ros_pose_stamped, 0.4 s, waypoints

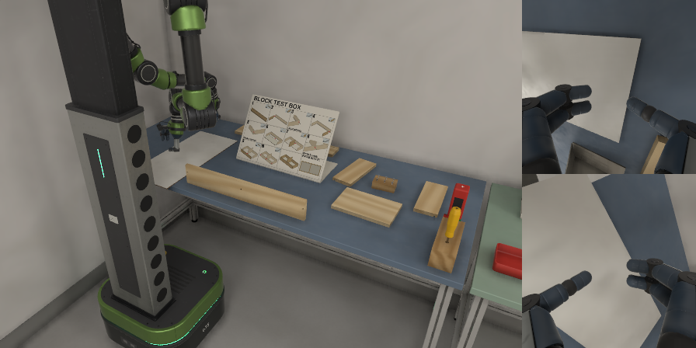R 217 62 95, -1 54 -84, 44 76 48, 44, tips 0 -31 129, 12 30 131, -12 30 131. L 546 83 55, -34 1 -94, 94 -2 -34, 44, tips 0 31 129, 12 -30 131, -12 -30 131. Base. Camera -997 -1123 905, 75 44 -50, 50 -86 -1
right_pose: {position: {x: 0.2169, y: 0.0621, z: 0.0949}, orientation: {x: -0.215, y: -0.935, z: -0.274, w: 0.069}}
right_gripper: {position: 0.0436}
right_thumb: {thumb_x: 0.0000, thumb_y: -0.0307, thumb_z: 0.1292}
right_index: {index_x: 0.0115, index_y: 0.0301, index_z: 0.1309}
right_middle: {middle_x: -0.0115, middle_y: 0.0298, middle_z: 0.1305}
left_pose: {position: {x: 0.5460, y: 0.0825, z: 0.0551}, orientation: {x: -0.704, y: -0.689, z: 0.122, w: 0.124}}
left_gripper: {position: 0.0439}
left_thumb: {thumb_x: 0.0000, thumb_y: 0.0311, thumb_z: 0.1293}
left_index: {index_x: 0.0115, index_y: -0.0298, index_z: 0.1310}
left_middle: {middle_x: -0.0115, middle_y: -0.0298, middle_z: 0.1309}
base: {forward: 0.0000, left: 0.0000, turn_left: 0.000}

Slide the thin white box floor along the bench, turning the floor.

right_pose: {position: {x: 0.1543, y: 0.0724, z: 0.0775}, orientation: {x: -0.446, y: -0.868, z: -0.217, w: -0.014}}
right_gripper: {position: 0.0441}
right_thumb: {thumb_x: 0.0000, thumb_y: -0.0311, thumb_z: 0.1293}
right_index: {index_x: 0.0115, index_y: 0.0303, index_z: 0.1308}
right_middle: {middle_x: -0.0115, middle_y: 0.0301, middle_z: 0.1305}
left_pose: {position: {x: 0.5496, y: 0.0809, z: 0.0551}, orientation: {x: -0.704, y: -0.689, z: 0.122, w: 0.122}}
left_thumb: {thumb_x: 0.0000, thumb_y: 0.0311, thumb_z: 0.1297}
left_index: {index_x: 0.0115, index_y: -0.0300, index_z: 0.1309}
left_middle: {middle_x: -0.0115, middle_y: -0.0299, middle_z: 0.1308}
